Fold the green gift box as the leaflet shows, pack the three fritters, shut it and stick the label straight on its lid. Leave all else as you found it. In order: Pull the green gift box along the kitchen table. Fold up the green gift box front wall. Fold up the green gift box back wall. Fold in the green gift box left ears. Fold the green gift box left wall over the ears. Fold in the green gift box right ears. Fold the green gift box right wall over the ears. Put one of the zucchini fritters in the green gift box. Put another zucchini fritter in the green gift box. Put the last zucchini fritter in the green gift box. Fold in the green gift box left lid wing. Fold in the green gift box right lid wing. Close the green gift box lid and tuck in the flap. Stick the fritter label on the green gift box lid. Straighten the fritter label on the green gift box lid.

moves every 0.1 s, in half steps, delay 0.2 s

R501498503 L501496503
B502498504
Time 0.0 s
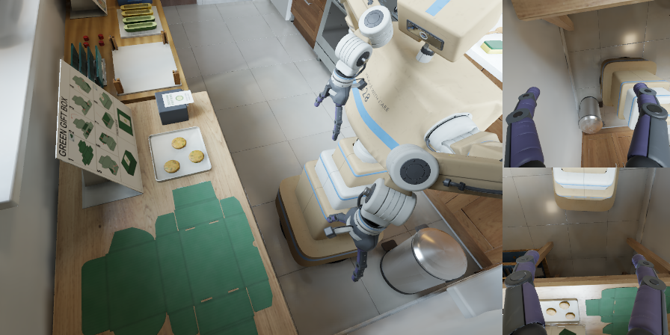C555 R571653405500600500525500403126t500426646i500574647e572575461 L570661305500600500475500597126t500575646i500426647e624581305

B507493513
R501498504 B515486526
B522480538
B528474550
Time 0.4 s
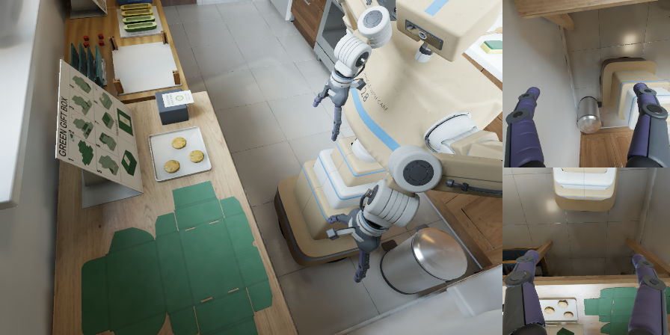C555 R569653404500600500528500404126t500426646i500574647e569575461 L571661304500600500472500596126t500575646i500426647e625581306

L501498503 B534470559
B539466567
B541464571
B544463575
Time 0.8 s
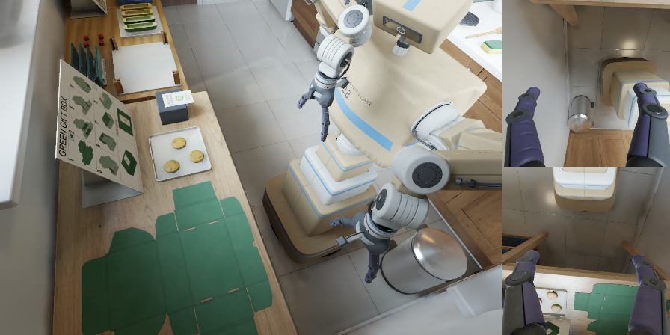C555 R557653401500600500543500410126t500426646i500574647e550575458 L575661303500600500457500590126t500575646i500426647e628581312

B543463574
B542464571
B538467565
B534470559
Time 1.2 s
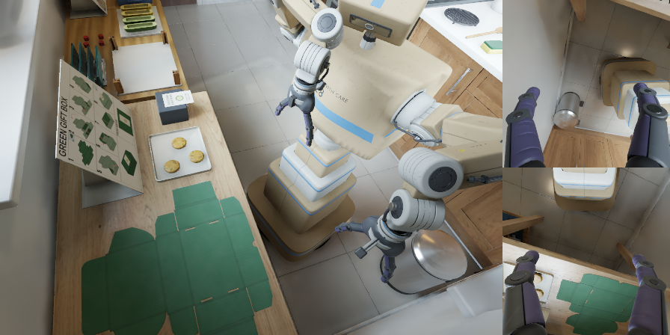C555 R542653394500600500562500422126t500426646i500574647e524575447 L582661301500600500438500578126t500575646i500426647e631581323

B529474550
B522480538
B515486527
B507493513
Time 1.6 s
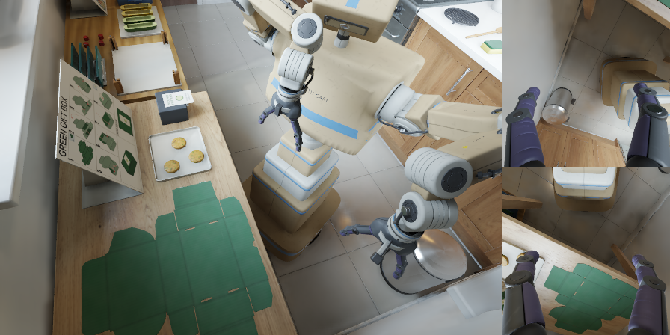C555 R532653386500600500574500433126t500426646i500574647e504575434 L587661302500600500426500567126t500575646i500426647e632581331

hold
hold
hold
hold
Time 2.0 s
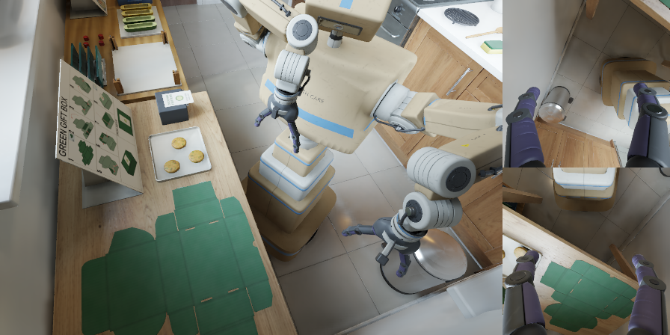C555 R531653384500600500577500436126t500426646i500574647e499575430 L588661302500600500423500564126t500575646i500426647e633581334

hold
L503494503
L510490501497498501500
L519484500497494503500
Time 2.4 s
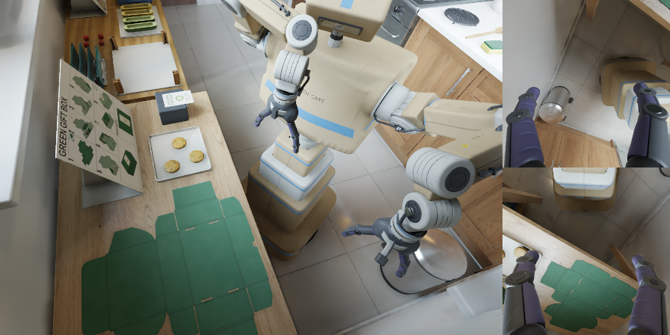C555 R530653384500600500577500436126t500426646i500574647e499575430 L588661302500600500423500564126t500575646i500426647e632581334

L528478499498492506500e525494513
L534474499496490505500e532490517
L540470501496488507500e542492520
L543470504497488509500e549496523
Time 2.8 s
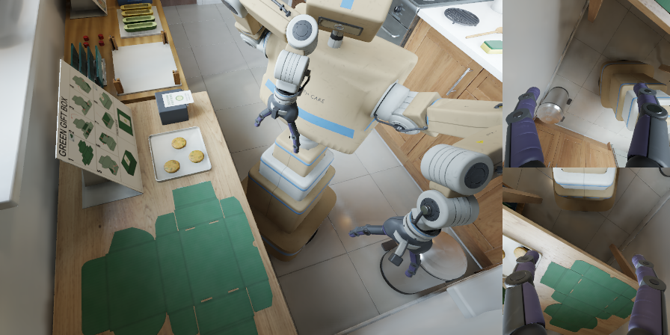C555 R531653384500600500577500436126t500426646i500574647e499575430 L593658301497600498420498560126t500575646i500426647e637580336

L548472508498488512500e556502527
L549474512499486515500e560508529
L545480517501486517500e564514530
L542484520500488519500e566522531
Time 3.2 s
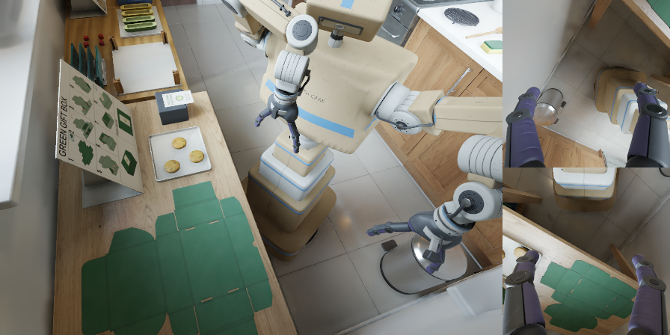C555 R531653384500600500577500436126t500426646i500574647e499575430 L603652301488599496415493553126t500575646i500426647e649580341

L533490526502490520500e564532530
L525498532505494523500e561542525
L511502535507498523500e556548521
L500506538506502525500e550556515
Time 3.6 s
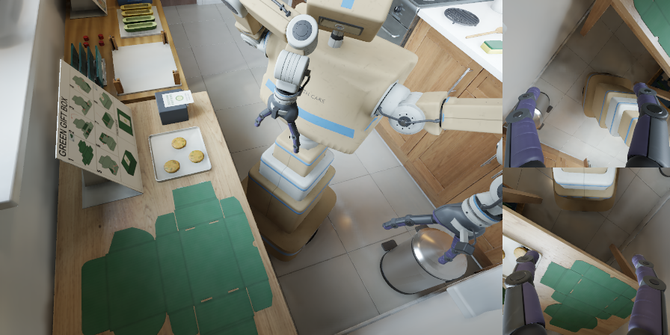C555 R531653384500600500577500436126t500426646i500574647e499575430 L611650305473596495413478545126t500575646i500426647e665585349

L487508540506506525500e542560508
L475506542506510525500
L464504543507514523500
L457502545505518523500e511562485
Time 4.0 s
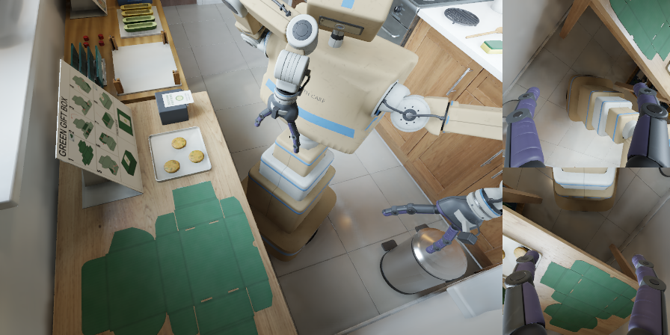C555 R531653384500600500577500436126t500426646i500574647e498575430 L609652314455589501421459546126t500575646i500426647e677598352

L452498547503522522500e504562480
L451494547502524520500e498554476
L451490547499524516500e487548470
L451488545497526514500e482538466
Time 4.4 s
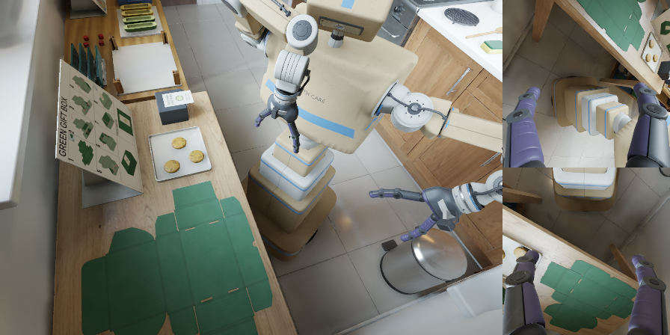C555 R531653384500600500577500436126t500426646i500574647e498575430 L599652323441580511436446555126t500575646i500426647e680612350

L456488542497526509500e480526466
L461486542493524508500e478516471
L468486538492522506500
L474488533492520504500
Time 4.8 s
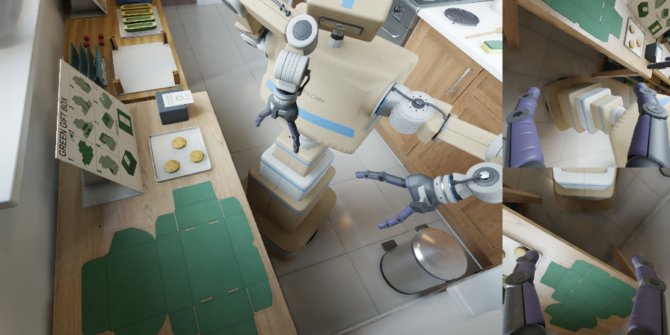C555 R531653384500600500577500436126t500426646i500574647e498575430 L589650333437575521453442567126t500575646i500426647e677620343

L478490528495518503500
L483490526495516503500e484502486
L487492521493512502500e491496495
L492494516496508501500
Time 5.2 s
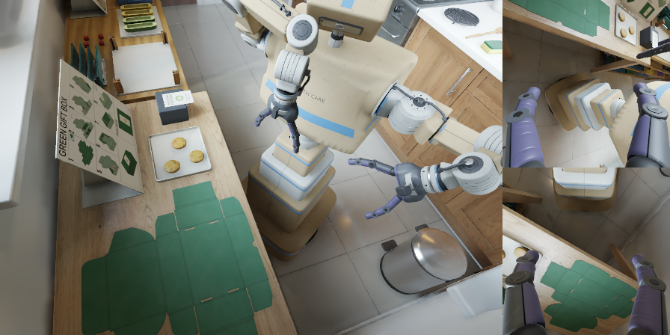C555 R531653384500600500577500436126t500426646i500574647e499575430 L584648339439575526465445576126t500575646i500426647e672622338

L494494511498504499500
hold
hold
hold
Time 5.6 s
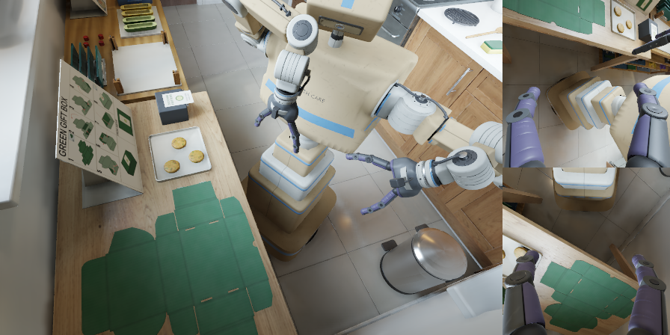C555 R531653384500600500577500436126t500426646i500574647e499575430 L582647342440575526469448579126t500575646i500426647e670622336

hold
hold
L500496506
L500494506
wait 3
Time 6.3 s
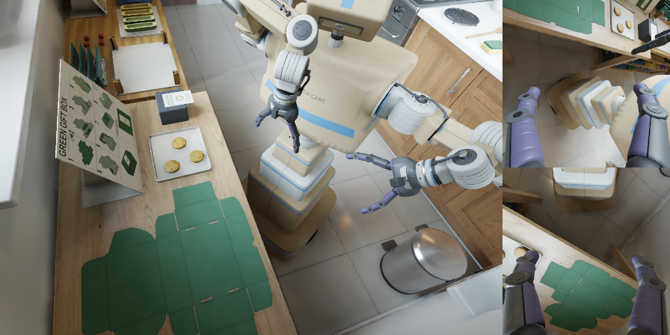C555 R531653384500600500577500436126t500426646i500574647e499575430 L582647342440575527469447579126t500575646i500426647e670621336

L497498503
L491498503504502501500
L478496501511502499500
L464496501518500498500e465498471
L450502498525500496500e455498464
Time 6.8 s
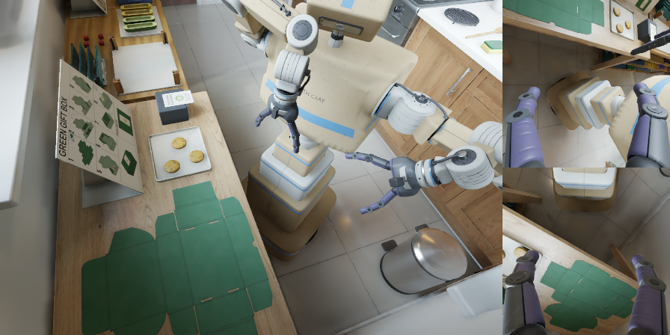C555 R531653384500600500577500436126t500426646i500574647e499575430 L581647342440575528470446579126t500575646i500426647e669622335

L439506499528500492500e441498457
L425514498532498487500e422494455
L417526495529496482500e408492459
L411540495527494475500e394488462
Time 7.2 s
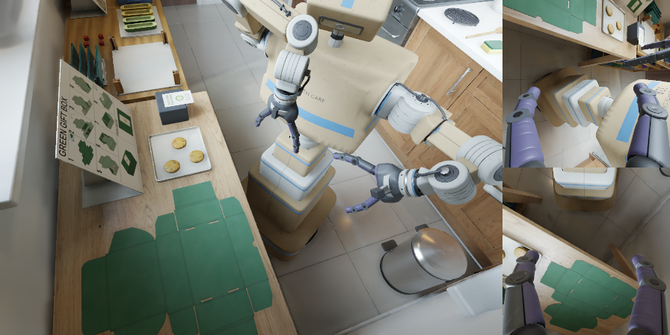C555 R531653384500600500577500436126t500426646i500574647e499575430 L571648342443571542468434568126t500575646i500426647e658621327

L409554495523490468500e386482468
L410570491515486461500e376474479
L418582485504482457500e374472493
L431586475494480456500e372476505
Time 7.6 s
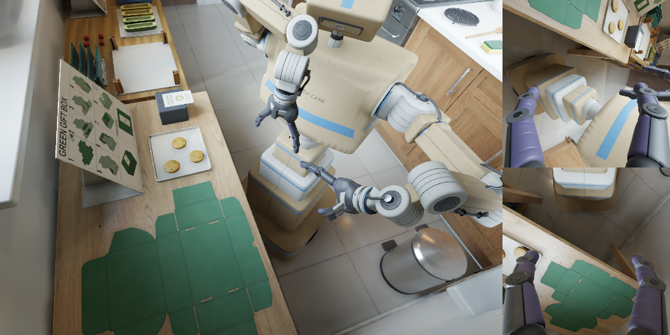C555 R531653384500600500577500436126t500426646i500574647e499575430 L552657340455570555452429551126t500575646i500426647e635618319

L443586462483476456500e375472521
L453578446470474456500e380466531
L464558433462476464500e389470541
L470534425457478471500e402476545
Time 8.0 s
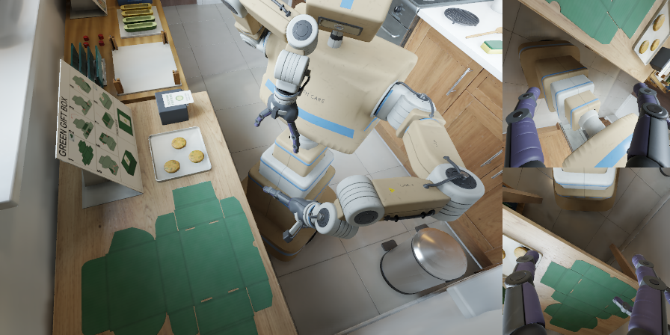C555 R531653384500600500577500436126t500426646i500574647e499575430 L537677334474583549424451543126t500575646i500426647e607612320

L474514420453480476500e414478549
L476494422453484482500e426482549
L477478431457486490500e440484545
L479472442464490494500e453490539
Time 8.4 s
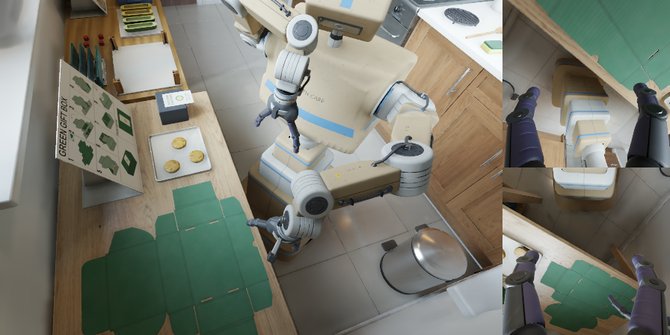C555 R531653384500600500577500436126t500426646i500574647e499575430 L530687317490598519409483539126t500575646i500426647e585606330

L484472459472492497500e464492532
L489478477480496497500
L496488492
hold
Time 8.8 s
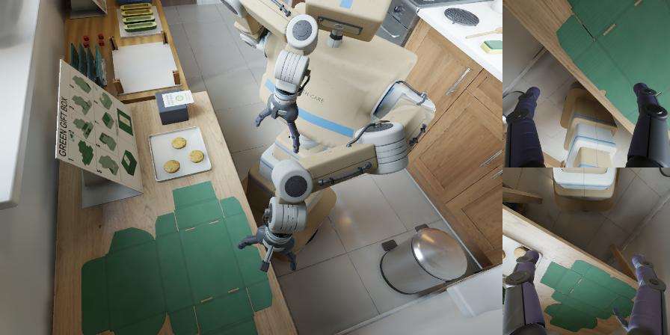C555 R531653384500600500577500436126t500426646i500574647e499575430 L525682303495600492406498533126t500575646i500426647e575603338

L501498503
hold
Rt500501500i500499500 Lt500499500i500501500
R485508489496490501500t500512500i500488500 L503500505t500488500i500512500
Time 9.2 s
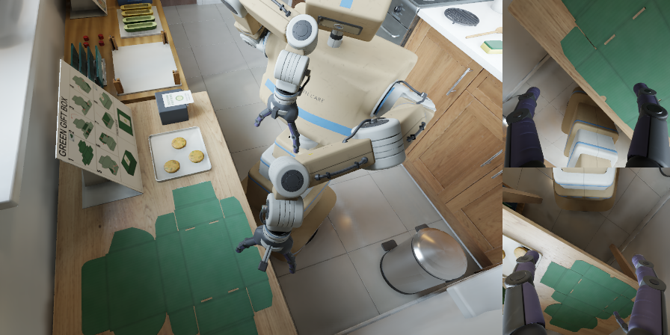C555 R531653384500600500577500436126t500426646i500574647e499575430 L525681301496599488406500533126t500575646i500426647e574602339

R458522467489476502500 L503504505i500512500
R442532453484470503500t500510499i500490499 L501508503t500490500i500511500
R439534450484468503500t500507499i500490499 L501510503t500493500i500511500
R438534447482466502500t500506500i500489500 L503510505t500494500i500511500
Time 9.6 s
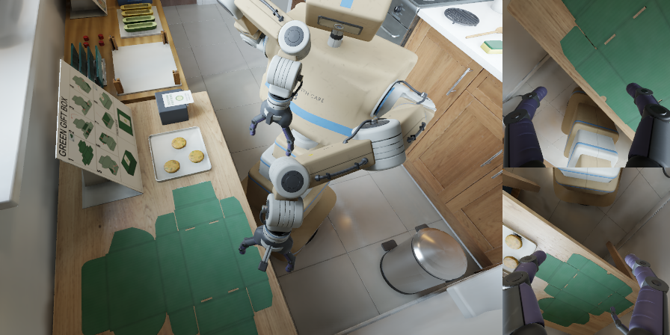C555 R525657379499600495584498445109t500437646i500562647e497576430 L525682301496599488406500533109t500563646i500437647e574603339

R438534447482466502500t500505500i500488500 L503508505t500495500i500511500
R439534450482466502500t500506500i500488500 L503508505t500494500i500511500
R439532450482466502500t500507500i500495500e465526497 L503508503t500493500i500504500
R439534450482466502500t500508500i500496500e468528495 L503508503t500492500i500504500
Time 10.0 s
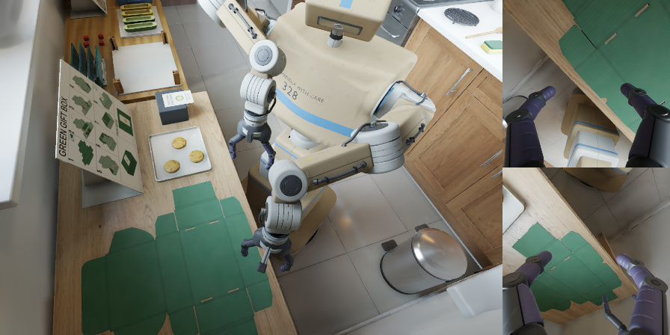C555 R511665367500599483595495469088t500445646i500549647e489581428 L524684301496599488406500533089t500556647i500450647e574604338

R436534447480466504500t500508500 L503508503t500492500i500503500
R436534447480466504500t500500501i500492500 L501508503t500501500i500506500
R438534447482466502500t500509500i500478497 L503508503t500491499i500521497
R438534447482466502500t500502500i500501500 L503510503t500498500i500501500
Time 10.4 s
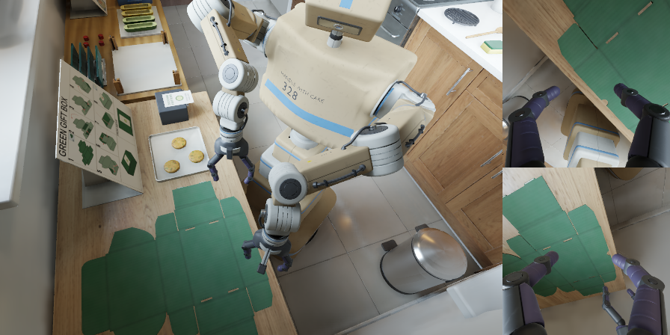C555 R498673355504596472600494495073t500454646i500544647e482587427 L525687301496599488406500533074t500546647i500456647e575605338

R438534447482466502500t500502499 L503510503t500498500i500495500
R441536450482468502500i500511501 L503508505
R445542456482472502500e479574480 L503508505
R462562470487480502500e484586480 L503508503497498501500
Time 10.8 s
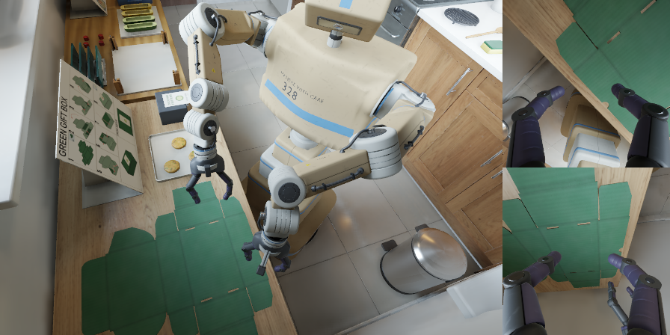C555 R484681343511592463598497521068t500457646i500541647e476597425 L524689301496599488406500533067t500544646i500460647e575607337

R482584485493490502500e490586480 L503508503
R495568496 L503504503500500500500
R499530502497500501500 L503500503
R501504504
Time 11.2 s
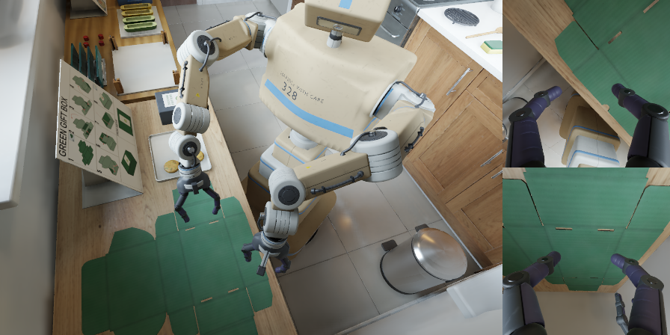C555 R477696336516590459594499534070t500457646i500543647e473613421 L524692301496599487405500532069t500544646i500458647e575608336

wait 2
L503498503
hold
R503496505
R503494505
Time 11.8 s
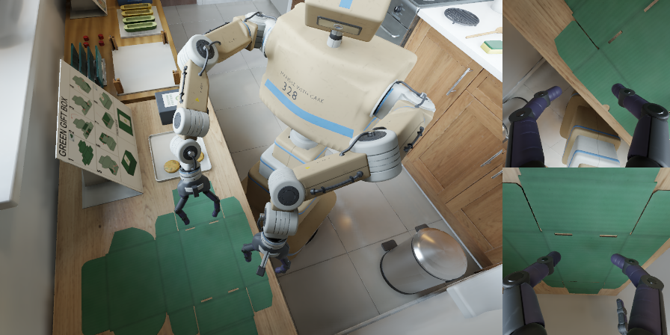C555 R477698336515589458594500534070t500457646i500543647e472616421 L524692301496599487405500532069t500544646i500458647e575608336

hold
hold
R501502503
R501520503
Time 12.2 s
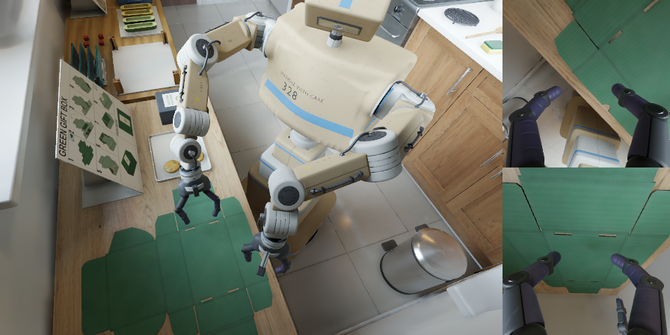C555 R477697337515589458594500534070t500457646i500543647e472615421 L524692301496599487405500532069t500544646i500458647e575608336

R501538503
R501540503
R501532503
R501526504
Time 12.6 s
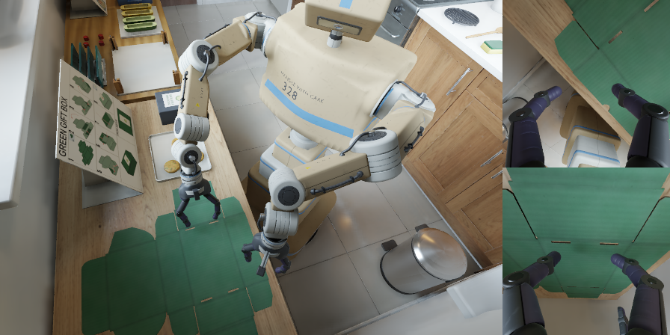C555 R477703336515590458594500534070t500457646i500543647e472619420 L525692301496599487405500532069t500544646i500458647e575608336

R501522504
hold
R503510505t500499501
hold
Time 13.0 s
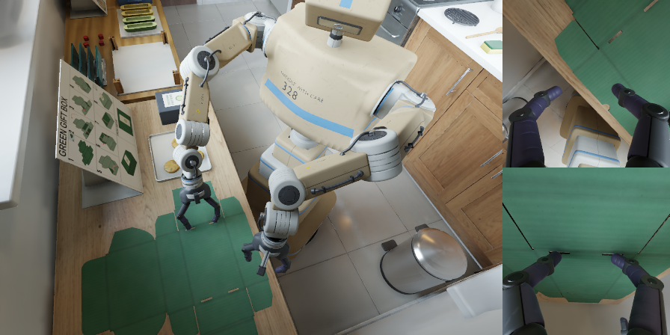C555 R477708336514589457594501534069t500457645i500543646e473623419 L525692301496599487405500532069t500544646i500458647e575608336

Rt500498501
R504510506t500498501
R509510510503496499500
R516510514503492499500t500498501
R521510518503488497500t500499501
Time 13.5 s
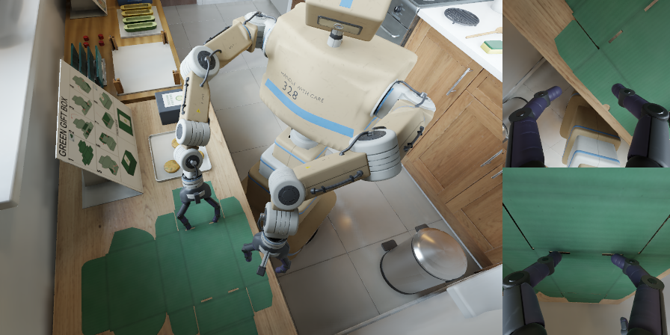C555 R477708336514589457594501533069t500457645i500543646e473623419 L525692301496599487405500532069t500544646i500458647e575608336

R527508522504486499500t500501500i500506501
R534508524506484502500i500508501
R539508524506482502500t500503500i500510502
R539508524506482502500t500503500i500511502 L503498503
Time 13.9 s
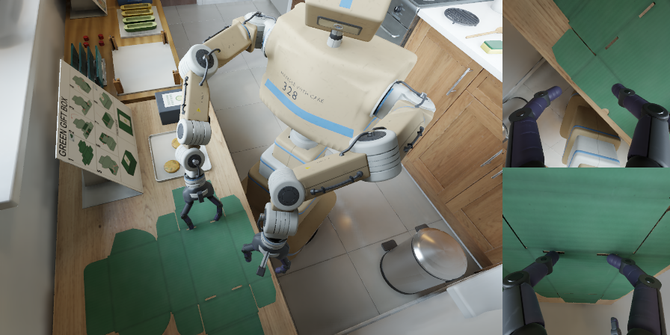C555 R480708338517590459592501539067t500454646i500537646e472622420 L524692301496599487405500532069t500544646i500458647e575608336

R540508524506482502500t500503500i500512502
R540508524506480502500t500503500i500513501
R541508522506480502500i500513501
R541508522505482504500t500502500i500513501
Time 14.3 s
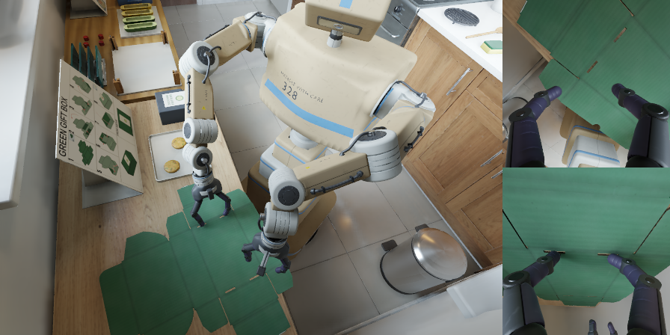C555 R487708342521591464587500550066t500456646i500538646e473619420 L525692301496599487405500532069t500544646i500458647e575608336

R541508522505482504500i500513501
R538508519505484504500i500514501
R534508518505486504500
R530508517505488504500t500499500i500514500
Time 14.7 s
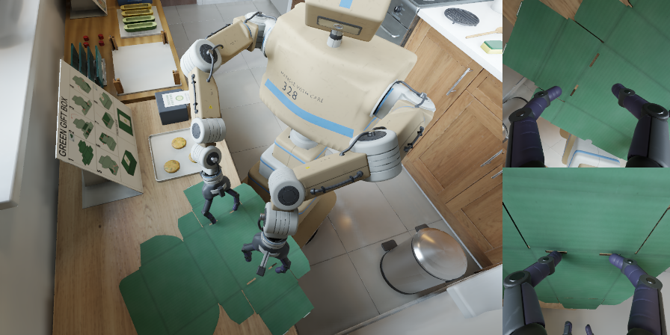C555 R495708345523592469579500561066t500458646i500540646e474617419 L525692301496599487405500532069t500544646i500458647e575608336

R525508515503490503500i500514500
R516498510503492503500
R510488508503496503500t500497500
R505476504
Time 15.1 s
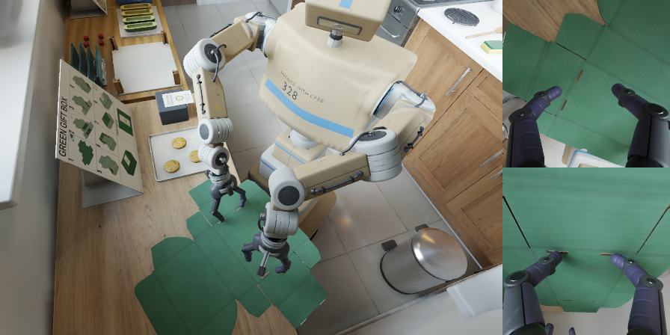C555 R500708347524593474574500567067t500459646i500542647e477616417 L525692301496599487405500532069t500544646i500458647e575608336

R502468507499500502500t500505500i500493500
R498458525491504503500t500516498i500473498
R495446540480510504500t500525495i500458493
R494440549474512502500t500493501i500499500
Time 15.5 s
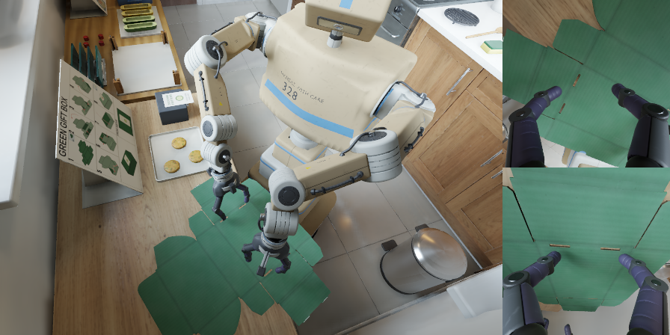C555 R502704348523594475573500568079t500458646i500553647e478613418 L525692301496599487405500532069t500544646i500458647e575608336

R496440549474512502500t500484502
R498440550474512502500
R499444546476510502500
R501466530485506501500
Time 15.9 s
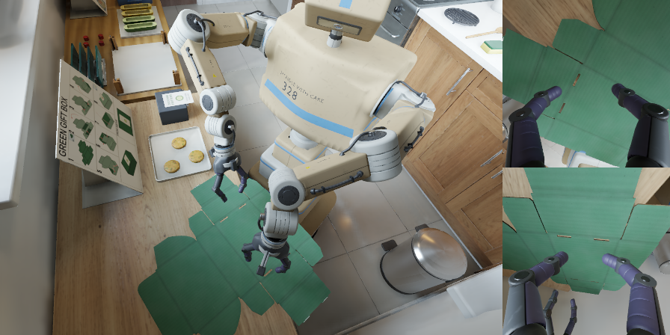C555 R500692357517589457579514560057t500462646i500535647e465603431 L524692301496599487405500532069t500544646i500458647e575608336

hold
hold
R502498501
R505498504500498500500 L499500508
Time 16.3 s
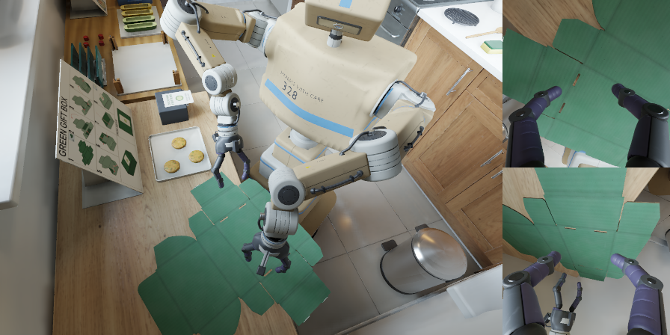C555 R500684363514583445581522554070t500457646i500543647e460599439 L525692301496599487405500532069t500544646i500458647e575608336

R523508508491492503500 L483514532
R540518512478484508500 L466532556
R548518514474480508500 L461538567
R550520515472478508500 L460540569500502500500
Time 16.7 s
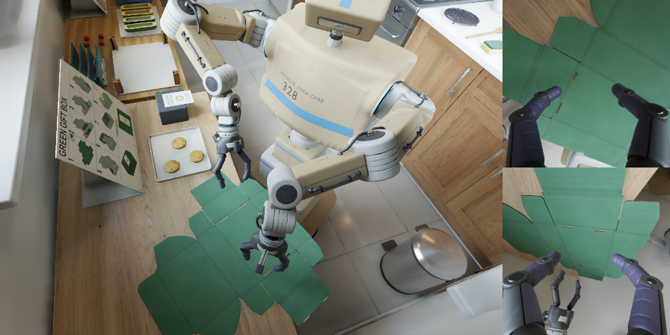C555 R502685364514581444580524555070t500457646i500543647e459600438 L523694304496599487405500532069t500544646i500458647e574609337

R551520513472478508500 L474540546
R551520513472480508500 L485542527
R551518513472480508500 L496538511
R551520513472480508500 L501530504
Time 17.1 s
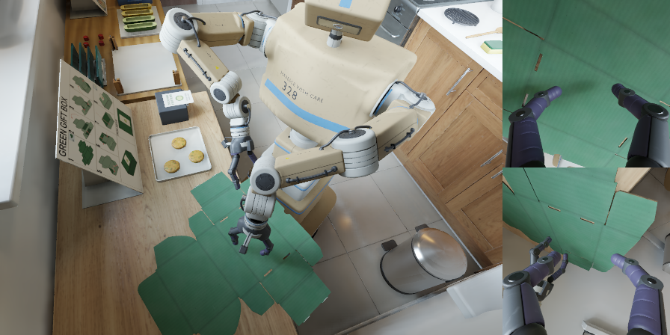C555 R513690366520570431568541561070t500457646i500543647e457609436 L514703317496599487406500533069t500544646i500458647e567615342

R551520513472480508500 L504514501
R547524510473480506500 L506512502
R539538505475480506500
R528550499477484507500e507622536 Li500500501
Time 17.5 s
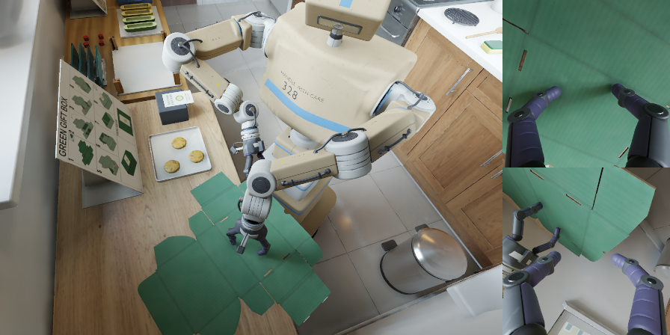C555 R524694368527556422556557560070t500457646i500543647e454628437 L513708318496599487406500533070t500543646i500457646e566619343

R518558491479486506500e514612541
R506560483482488504500e517590537
R484538467487492502500 Li500500502
R464512456
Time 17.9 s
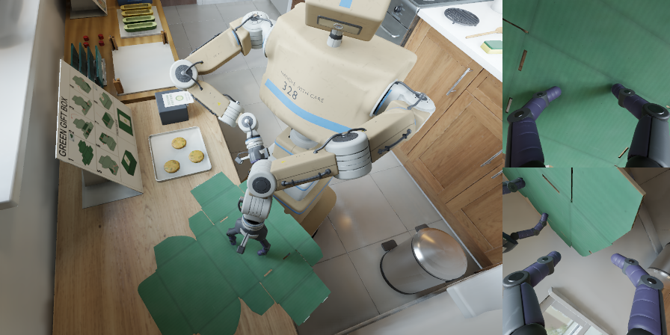C555 R530705368534546418545569557070t500457646i500543647e455653444 L513708318496599487406500533070t500543646i500457646e566619343

R473478468503502499500
R492452487509506497500
R499444489516512495500 Lt500501500
R497446484522516492500
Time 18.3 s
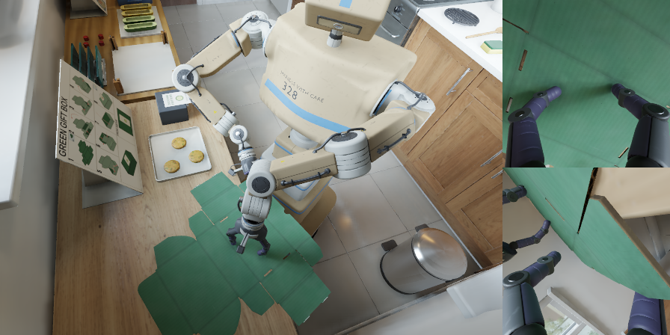C555 R525708360536542416543572554070t500457646i500543647e456655445 L513708318496599487406500533070t500543646i500457646e565619343

R491448476524516491500
R484452467527518490500i500496500
R475460462527520490500i500493500 Li500500502
R468470458527522490500i500489500e521430463
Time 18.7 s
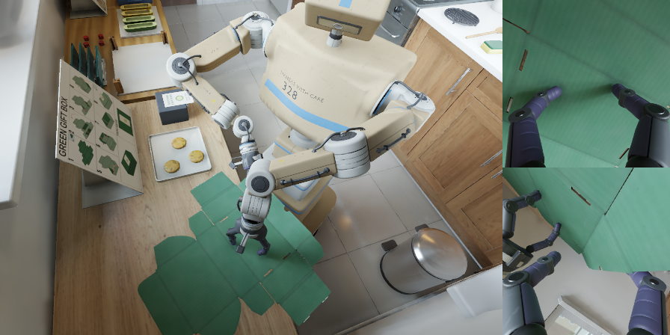C555 R523698358530552420552561559076t500457646i500549646e454642440 L513708318497599487406501533070t500544646i500457646e565619344

R460478455528522491500i500486500e524438466
R458490456528520492500i500484500
R458502461526520492500i500483500 Li500499501
R460510463522520492500i500484500
